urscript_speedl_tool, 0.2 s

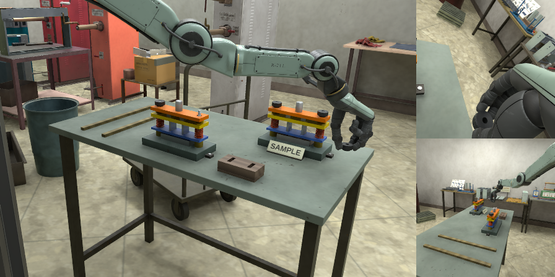R 415 405 1050, 0 100 0, 98 0 20, 24, tips 19 35 149, 31 78 150, 8 78 150, -13 52 67. Base. Camera 507, 1 36 93, 100 -4 0

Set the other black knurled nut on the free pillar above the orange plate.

speedl(in_tool([0.000, 0.001, -0.046, 0.00, 0.00, 0.00]), a=5)
rq_move(234)
set_thumb([0.000, 0.000, 0.000])
set_index([0.000, 0.000, 0.000])
set_middle([0.000, 0.000, 0.000])
set_ring([0.000, 0.000, 0.000])
set_base([0.000, 0.000, 0.00])
